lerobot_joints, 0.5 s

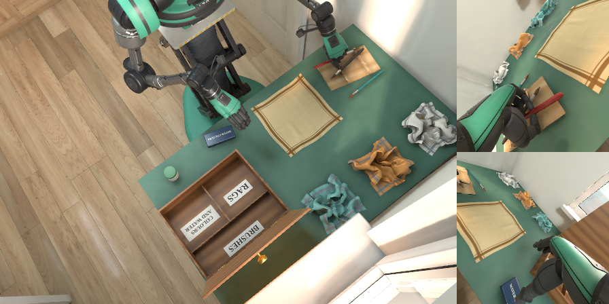R joints 3 19 -18 133 15 -89 10, 393 -116 966, 1 0 -100, 94 35 1, 96, tips 15 -12 123, 21 106 124, 4 106 125, -13 107 122, -28 104 102. L joints -16 24 12 113 29 -61 -17, 401 358 835, 3 15 -99, -98 22 0, 1, tips 18 -34 106, 18 -57 108, 6 -45 64, -10 -42 58, -22 -42 52. Torso joints 344. Base. Camera 946 -360 2203, -34 11 -93, 59 80 -12
{"right_j1.pos": 3.1, "right_j2.pos": 19.0, "right_j3.pos": -17.8, "right_j4.pos": 133.3, "right_j5.pos": 15.2, "right_j6.pos": -89.0, "right_j7.pos": 9.7, "right_grip.pos": 100, "right_thumb_x.pos": 15.0, "right_thumb_y.pos": -12.1, "right_thumb_z.pos": 123.0, "right_index_x.pos": 21.1, "right_index_y.pos": 105.7, "right_index_z.pos": 124.2, "right_middle_x.pos": 4.0, "right_middle_y.pos": 106.4, "right_middle_z.pos": 125.3, "right_ring_x.pos": -12.5, "right_ring_y.pos": 106.8, "right_ring_z.pos": 121.6, "right_little_x.pos": -28.1, "right_little_y.pos": 104.4, "right_little_z.pos": 102.2, "left_j1.pos": -15.5, "left_j2.pos": 24.4, "left_j3.pos": 12.4, "left_j4.pos": 113.4, "left_j5.pos": 28.6, "left_j6.pos": -61.0, "left_j7.pos": -16.6, "left_grip.pos": 2, "left_thumb_x.pos": 17.7, "left_thumb_y.pos": -34.4, "left_thumb_z.pos": 105.9, "left_index_x.pos": 18.4, "left_index_y.pos": -57.1, "left_index_z.pos": 108.2, "left_middle_x.pos": 6.5, "left_middle_y.pos": -44.6, "left_middle_z.pos": 64.2, "left_ring_x.pos": -9.7, "left_ring_y.pos": -41.6, "left_ring_z.pos": 57.7, "left_little_x.pos": -21.7, "left_little_y.pos": -41.5, "left_little_z.pos": 52.1, "t1.pos": 344.3, "forward.pos": 0.0, "left.pos": 0.0, "turn_left.pos": 0.0}

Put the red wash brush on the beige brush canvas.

{"right_j1.pos": 3.2, "right_j2.pos": 19.0, "right_j3.pos": -17.8, "right_j4.pos": 133.4, "right_j5.pos": 15.2, "right_j6.pos": -89.1, "right_j7.pos": 9.7, "right_grip.pos": 100, "right_thumb_x.pos": 14.9, "right_thumb_y.pos": -12.0, "right_thumb_z.pos": 123.1, "right_index_x.pos": 21.1, "right_index_y.pos": 105.6, "right_index_z.pos": 124.2, "right_middle_x.pos": 3.9, "right_middle_y.pos": 106.3, "right_middle_z.pos": 125.3, "right_ring_x.pos": -12.6, "right_ring_y.pos": 106.7, "right_ring_z.pos": 121.6, "right_little_x.pos": -28.1, "right_little_y.pos": 104.3, "right_little_z.pos": 102.2, "left_j1.pos": -15.0, "left_j2.pos": 25.3, "left_j3.pos": 13.9, "left_j4.pos": 116.8, "left_j5.pos": 29.5, "left_j6.pos": -65.2, "left_j7.pos": -15.5, "left_grip.pos": 0, "left_thumb_x.pos": 18.2, "left_thumb_y.pos": -37.7, "left_thumb_z.pos": 104.3, "left_index_x.pos": 19.4, "left_index_y.pos": -53.7, "left_index_z.pos": 106.7, "left_middle_x.pos": 6.5, "left_middle_y.pos": -44.8, "left_middle_z.pos": 64.2, "left_ring_x.pos": -9.8, "left_ring_y.pos": -41.2, "left_ring_z.pos": 58.3, "left_little_x.pos": -21.5, "left_little_y.pos": -41.6, "left_little_z.pos": 52.0, "t1.pos": 343.6, "forward.pos": 0.0, "left.pos": 0.0, "turn_left.pos": 0.0}
